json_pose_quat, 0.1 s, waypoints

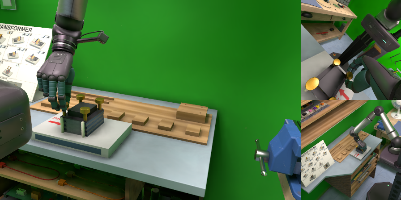R 406 64 110, 0 0 -100, -96 -27 0, 25, tips 15 27 124, 24 66 125, 7 66 125, -10 40 66, -21 39 60. Base. Camera -103 -341 361, 89 29 -34, 33 -94 6
{"arm": {"position": [0.406, 0.064, 0.110], "rotation": [0.001, -0.797, 0.604, -0.002], "gripper": 0.025, "thumb": [0.015, 0.027, 0.124], "index": [0.024, 0.066, 0.125], "middle": [0.007, 0.066, 0.125], "ring": [-0.010, 0.040, 0.066], "little": [-0.021, 0.039, 0.060]}, "base": [0.000, 0.000, 0.000]}

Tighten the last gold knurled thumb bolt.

{"arm": {"position": [0.408, 0.065, 0.110], "rotation": [0.001, -0.697, 0.717, -0.002], "gripper": 0.004, "thumb": [0.015, 0.034, 0.124], "index": [0.024, 0.060, 0.125], "middle": [0.007, 0.058, 0.125], "ring": [-0.010, 0.040, 0.065]}, "base": [-0.001, -0.001, 0.000]}
